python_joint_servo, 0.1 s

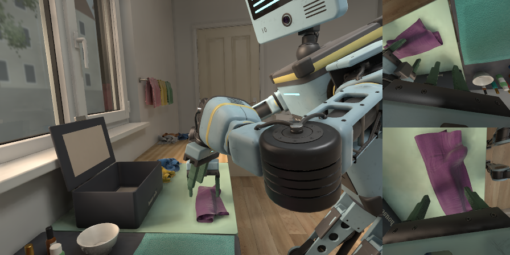R joints 88 9 -77 89 61 -96 -15, 464 13 41, 1 0 -100, -100 -1 -1, 84. L joints 93 48 -69 124 65 -86 42, 472 166 147, 29 -17 -94, 50 87 0, 30. Torso joints 409. Base. Camera 390 794 389, 14 -98 -14, -99 -13 -5
right.servo_j([1.537, 0.161, -1.349, 1.557, 1.072, -1.683, -0.270])
right.gripper.move(0.084)
left.servo_j([1.615, 0.837, -1.211, 2.164, 1.136, -1.500, 0.727])
left.gripper.move(0.030)
torso.move(0.409)
base.move(0.000, 0.000, 0.000)

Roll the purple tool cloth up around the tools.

right.servo_j([1.519, 0.160, -1.360, 1.540, 1.054, -1.660, -0.280])
